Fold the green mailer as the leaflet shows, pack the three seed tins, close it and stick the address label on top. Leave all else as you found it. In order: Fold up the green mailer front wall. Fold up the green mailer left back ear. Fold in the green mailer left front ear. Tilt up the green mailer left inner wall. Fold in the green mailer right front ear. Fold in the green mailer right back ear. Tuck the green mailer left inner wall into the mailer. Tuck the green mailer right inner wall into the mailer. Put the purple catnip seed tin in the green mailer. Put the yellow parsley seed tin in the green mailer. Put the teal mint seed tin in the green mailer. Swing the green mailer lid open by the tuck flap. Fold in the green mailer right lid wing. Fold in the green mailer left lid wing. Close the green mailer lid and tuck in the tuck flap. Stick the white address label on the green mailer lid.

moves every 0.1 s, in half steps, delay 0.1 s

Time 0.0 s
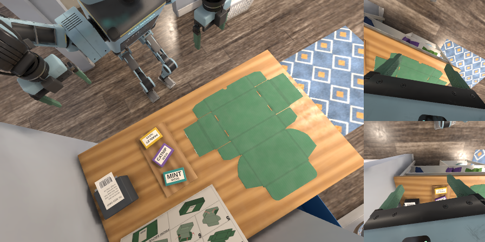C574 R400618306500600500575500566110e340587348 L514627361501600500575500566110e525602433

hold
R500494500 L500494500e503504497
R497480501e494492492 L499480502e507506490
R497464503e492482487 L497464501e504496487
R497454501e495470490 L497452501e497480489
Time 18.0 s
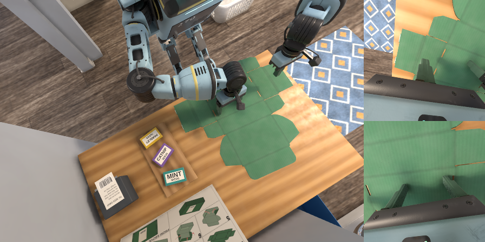C574 R539682311510598481413499451090e457627315 L589665341505599490412500452000e621605416

L562558457515500507500
L537566463513500506500
L515546480
L504516493502500501500
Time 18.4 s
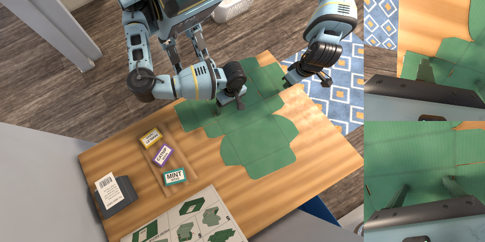C574 R539682311510598481413499451090e457627315 L601676332500600500413500451000e619614408

hold
hold
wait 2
L499502497
hold
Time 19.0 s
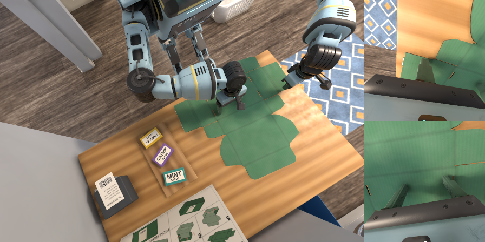C574 R539682311510598481413499451090e457627315 L601677332500600500413500451000e618615407

hold
L501500498
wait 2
L472476516495500496500e507474517
L440456536491500495500e513456531
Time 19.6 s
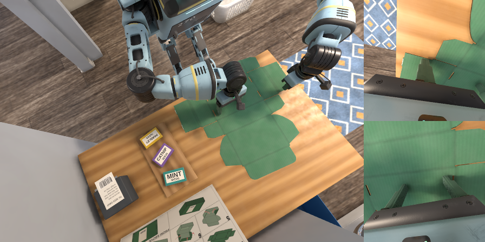C574 R539682311510598481413499451090e457627315 L601677332500600500413500451000e618615407

R495516503502498501500 L420462546489500494500
R494516505502494501500 L413484548489500494500
R494516506502492501500 L411496547489500494500
R493516508502492501500 L411496547491500495500
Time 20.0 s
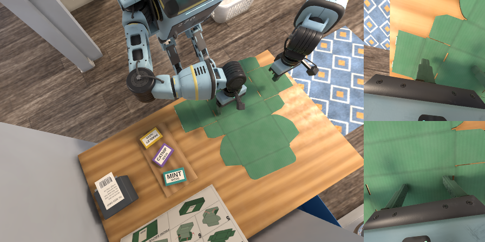C574 R539682312510598481413500450090e456627315 L585670341504600492413500452000e620608413

R491516508501492503500 L411496547491500495500
R491516508503492503500 L409496549489500494500e479470487
R491516508503492503500 L409496549489500494500
R491516508501492503500 L411498547491500495500
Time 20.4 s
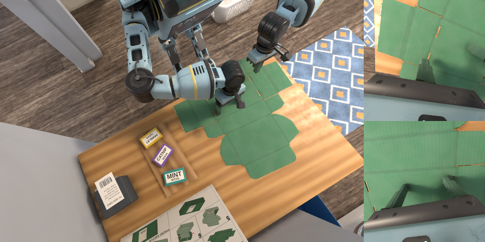C574 R539682313511598481416499446090e455627315 L566669352509598484413500451000e618603412

L411500547491500495500
R494516505503496503500 L413502550492500493500
L415508551490500493500e439472455
L419514550489500494500e430474455
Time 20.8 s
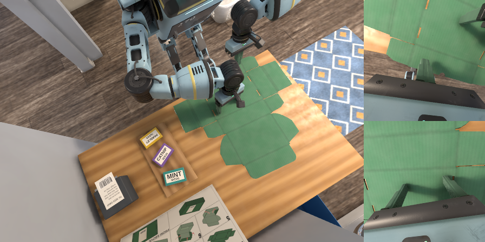C574 R538682313512598482418499443090e455627315 L547669362513596477413500451000e609597405

L432514543492500498500
L450512532494500498500
L474508517
hold
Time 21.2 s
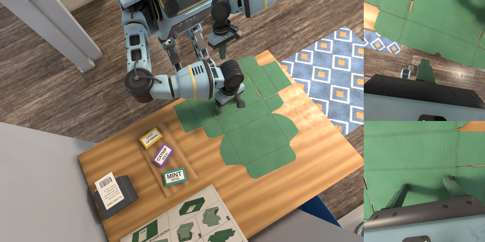C574 R538682313512598482418499443090e455627315 L533672371516594471413500451000e596593396

hold
hold
R495506503 L513520498493502496500
R496498501501500503500 L527540496484504491500
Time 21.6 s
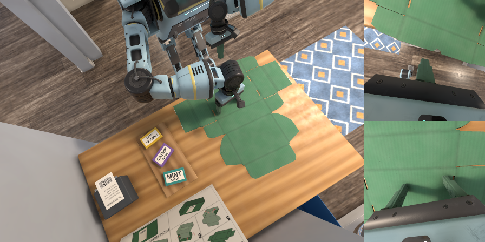C574 R538682313512598482418499443090e455627315 L531672373516594470413500451000e595593396

R500496494499510502500 L530548493477508486500
R504496487499520502500 L523546486471508485500
R505498485499524502500 L516542484471508486500e460514473
R503500484499524502500 L510536482475508488500
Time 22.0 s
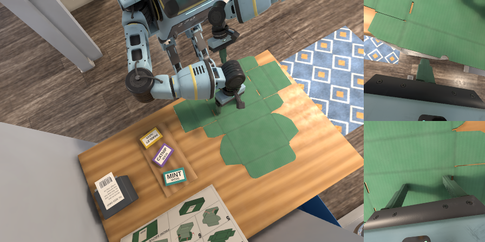C574 R538681312509598482414498449090e456627315 L537682371523586455410500455000e593597392

R501506490 L506520489
R501512496500504500500 L501506496495502496500
R500516500 L504496493492500498500
R500520500 L506492489490500497500
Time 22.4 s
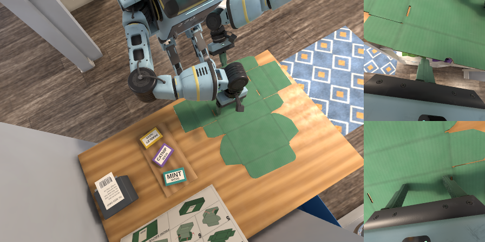C574 R538681310507598481409498458090e458627316 L538686368525579444409500459000e587599389

R500522500 L507492485491500495500
L506490487493500496500
L506478487502500501500
L508462488515500507500
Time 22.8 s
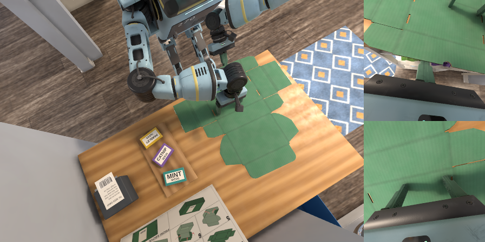C574 R538682310508598480409499459090e457627315 L539684366528574439409500459000e586598388

L523452488525500512500e567456561
L535452488531500514500
L539460489529500515500
L537472491521500513500
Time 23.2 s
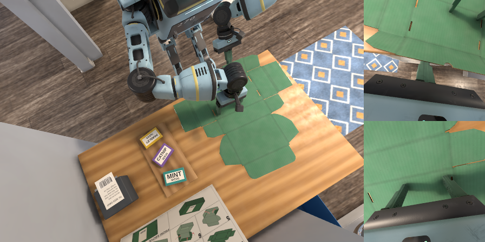C574 R539681310508598480409499459090e458627315 L543676365522585452409501459000e598591399

R497522503501498504500 L523486493511500506500
L510494495
hold
L503498497500498500500
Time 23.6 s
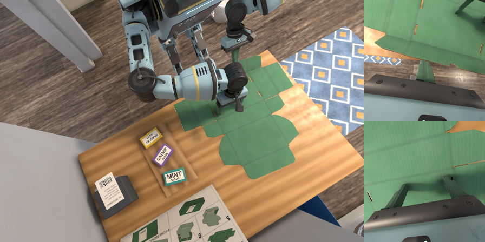C574 R539682310508598480408499460090e458627315 L548672364517590461409500460000e606590406

hold
hold
R497526503
R497528503
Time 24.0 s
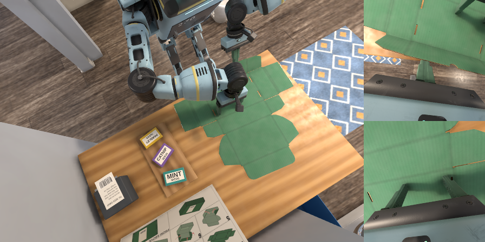C574 R539682310508598480408499460090e458627315 L548672364517590461409500459000e606590406

R497530503 L504500493500502500500
R497532503 L505500491
L508494482508504502500
L511488472513504506500
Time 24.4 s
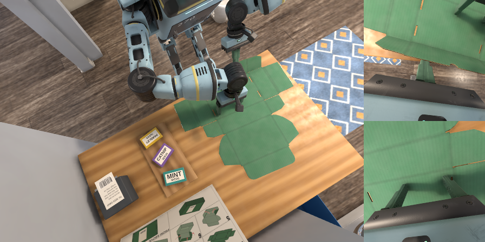C574 R539682310508598479408499460090e458627315 L548672363517590461408500460000e606590406

L516486463515502507500
L518486457511500506500
L519492454505500504500e502502501
L521500452e499506496
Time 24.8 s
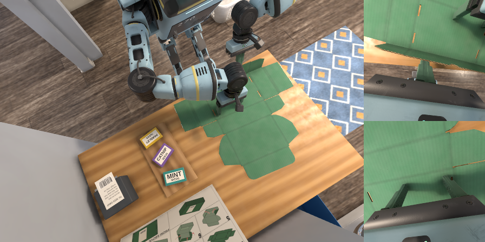C574 R539682310508598479408499460090e458627315 L551668356513594470408500462000e609592408

L521508454500500500500
L520516456
L519524460
L518526464
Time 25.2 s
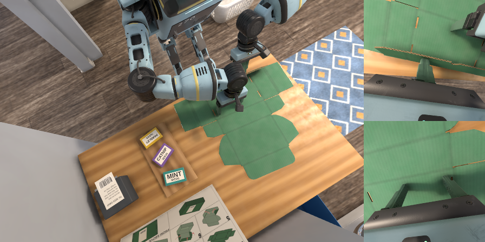C574 R539682310508598479408499460090e458627316 L555670348512595470408500461000e609594406

L514520477
L511504493
L522470516
L540440527
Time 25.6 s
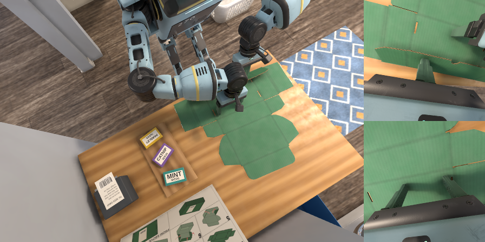C574 R539682310508598479408499460090e458627316 L557672345512595470408500462000e609597405

L563434514506500502500e536476560
R497530503 L584450487513500504500e533494548
R497528503 L592480462517500507500e524516522
L592506449517500507500e515530499
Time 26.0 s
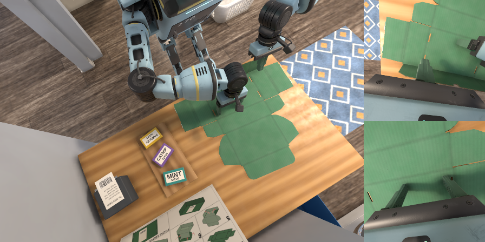C574 R539682310508598479408499460090e458627315 L571659346510596475408500462000e616593416

L592522443517500507500e508540482
L590530442517500507500e497538470
L588536442517500505500
L583540443517500505500
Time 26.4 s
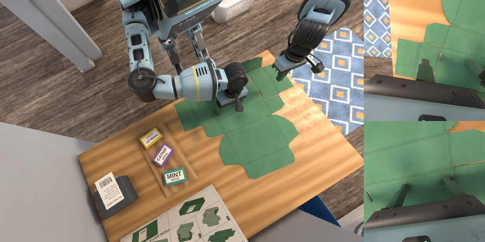C574 R539682310508598480408499460090e458627315 L590664334505599488408500462000e618601413

L566558445517500507500
L544572453515500507500
L519554473510500503500
L506522489
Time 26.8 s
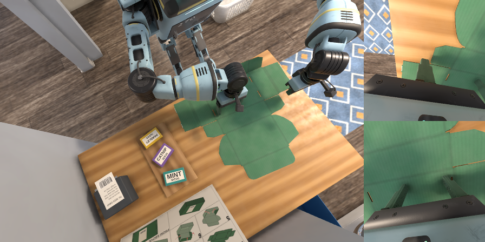C574 R539682310508598480408499460090e458627315 L603676324499600500408499462000e612612402

hold
hold
hold
hold
L501502496
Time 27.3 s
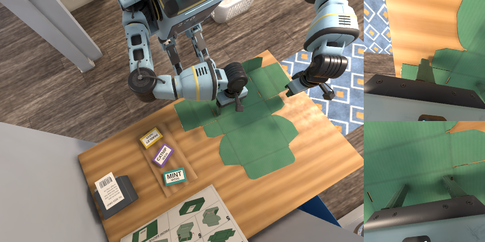C574 R539682310508598480408499460090e458627315 L603677324500600500408500462000e611614400

hold
L501502496
hold
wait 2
L499518497
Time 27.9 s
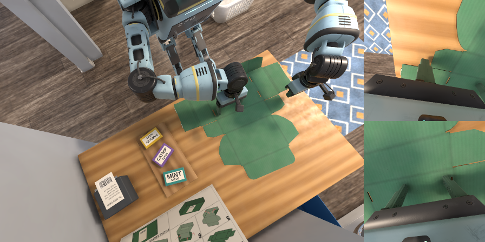C574 R539682310508598480408499460090e458627315 L603677323500600500408500461000e611614400

L497530497500502500500
L493532496
L489522494
L486512491
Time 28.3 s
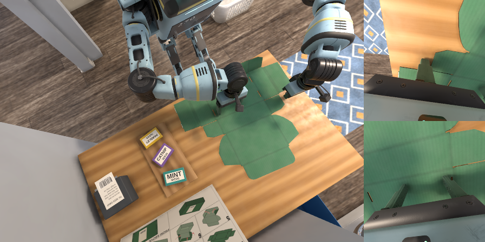C574 R539682310508598480408499460090e458627315 L602681323500600500407500462000e611616399

L484504491
L488504492
hold
L497504497
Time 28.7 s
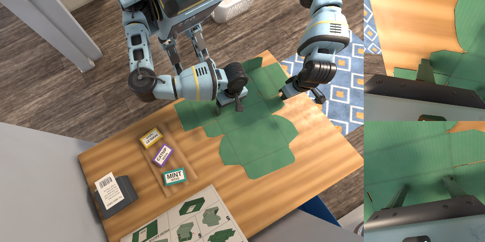C574 R539682310508598480408499460090e458627315 L599682322500600500407500462000e609617398

hold
hold
L494488492
L491472489
L484458484
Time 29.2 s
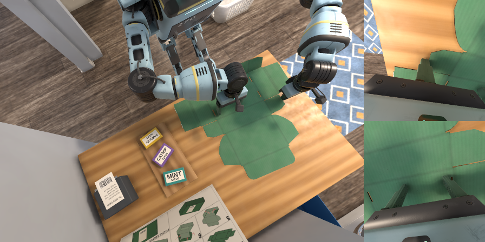C574 R539682310508598480408499460090e458627315 L599681322500600501407501462000e609616398

L478458484
R497528503 L468464481
L459470478497500503500
L445482474493500515500
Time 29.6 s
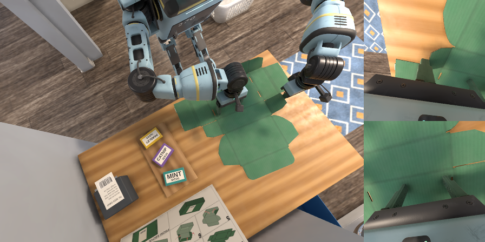C574 R539682310508598479408499460090e458627315 L597673320501600501408501462000e606612396

L436494469489502528500
L433512468487500534500
L440512470485498535500
L443518476485500535500
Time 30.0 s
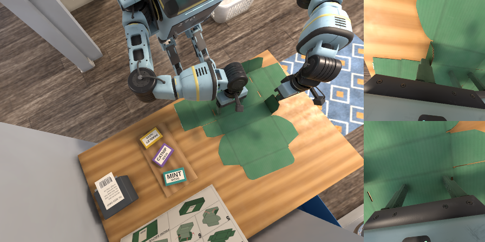C574 R539682310508598480408499460090e458627315 L583670314482598493409481463000e605614395

L452522479485500533500
L468520483489500528500
L484514491491500520500
L497498497496500511500
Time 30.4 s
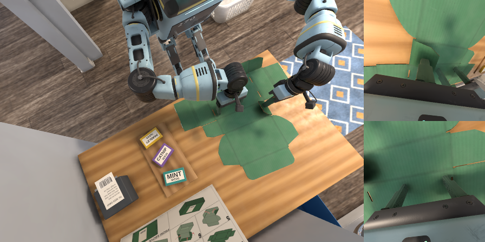C574 R539682310508598480408499460090e458627315 L574674311461591484416458466000e608621396

L508480501501500504510e503486505
L518458504506502500500
L523448505513506498520
L533452508518508495500
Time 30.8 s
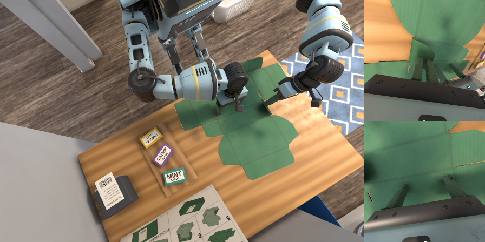C574 R539682310508598480408499460090e458627316 L576668312458590486417456466017e609620397

L544462508520508496510
L550478508518506495500
L550490508518506495500
L536496505
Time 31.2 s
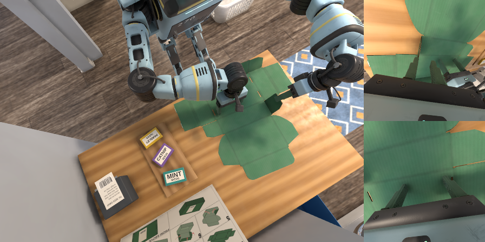C574 R539682310508598480408499460090e458627316 L585661314461592501414463465030e600616391

L514502502504502499500
L506504500
hold
hold
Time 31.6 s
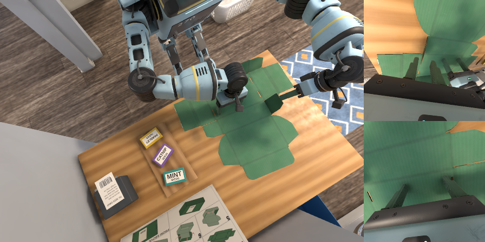C574 R539682310508598480408499460090e458627316 L589660315461592504413465464030e595617387

R487488500 L495524490
R473452500501494504491 L492544481497500503500
R453428497496486499500 L490554480
R431432505494476498487 L488550484497502503500
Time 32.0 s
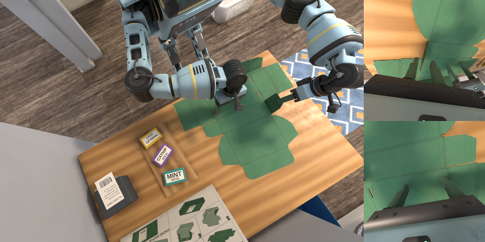C574 R535675310507598480409498458081e456625315 L588666312460592504414464465030e593620386

R420444508492470498500 L486548485497502501500
R415456509492470498490e402478505 L485542487498500499485
R413460510492470498500e397480513 L492526493e475518488
R412458512492468498490 L499510497500500500474
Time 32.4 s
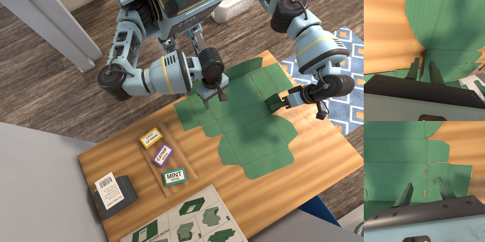C574 R518664311514596477420497440060e437619315 L585676309459591503414463466019e586626382

R412458512492468498500
R415460511492470498495
R432468510494476498500
R451478508496482499500
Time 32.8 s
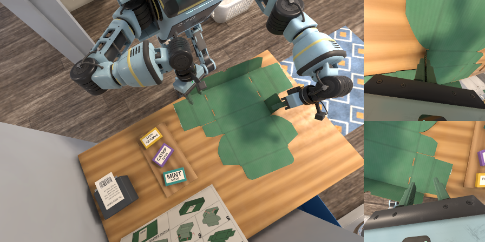C574 R500655314522594475436495424045e415618321 L584676309459591503414462466002e583627381

R476490503
hold
R500500500
hold
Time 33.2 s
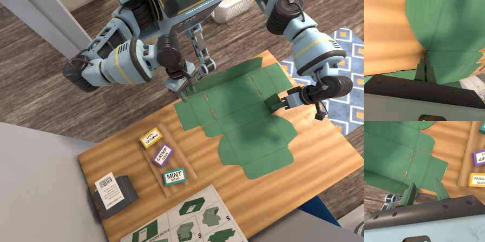C574 R495653315524594475440494420045e407618324 L585676309459591503414462466002e583627381

R500500500500498500500
R496500499500490500500 L503500499498498499500e537498516
R494498498501484498500 L502500501494496498500e581498536
R494498498499480496500 L499498510492496499500e597496552
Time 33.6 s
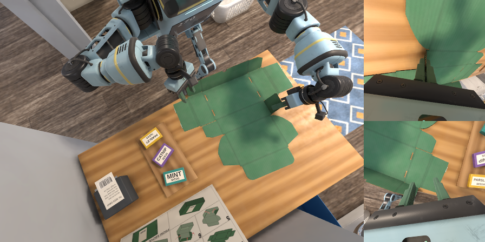C574 R494653315525594477444494417045e406618324 L585676309460591502414463466002e586627382

R494498500499478496500 L498498514490498499500
R490500499501478498500 L496500513492498499500
R490500499501476498500 L496498511490498499500
R486498498502462494500 L497496516482496498500
